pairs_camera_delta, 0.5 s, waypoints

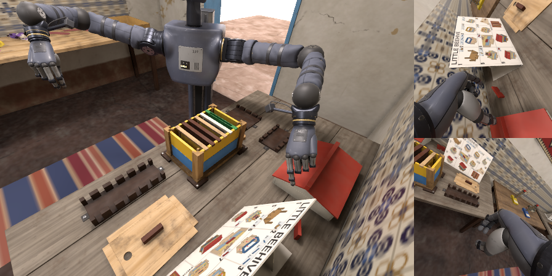R -538 -204 694, -4 74 68, 39 64 -67, 22, tips 15 29 124, 24 65 126, 6 66 126, -10 40 66, -21 39 60. L 274 98 576, 29 82 49, 51 -56 65, 59, tips 15 3 125, 16 -97 125, 6 -43 74, -10 -40 66, -21 -39 59. Base. Camera 635, 4 -74 -67

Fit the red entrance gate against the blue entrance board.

R: position x=+1 y=+0 z=+0 grip=-1 thumb thumb_x=+0 thumb_y=-1 thumb_z=+0 index index_x=+0 index_y=+0 index_z=+0 middle middle_x=+0 middle_y=+0 middle_z=+0 ring ring_x=+0 ring_y=+0 ring_z=+0 little little_x=+1 little_y=+0 little_z=+0 | L: position x=+55 y=+64 z=-7 rotation rx=-4.4 ry=+0.1 rz=-12.1 grip=+1 thumb thumb_x=+0 thumb_y=+0 thumb_z=+0 index index_x=+0 index_y=+0 index_z=+0 middle middle_x=+0 middle_y=+0 middle_z=+0 ring ring_x=+0 ring_y=+0 ring_z=+0 little little_x=+1 little_y=+0 little_z=+0 | base forward=+0 left=+0 turn_left=+0.0
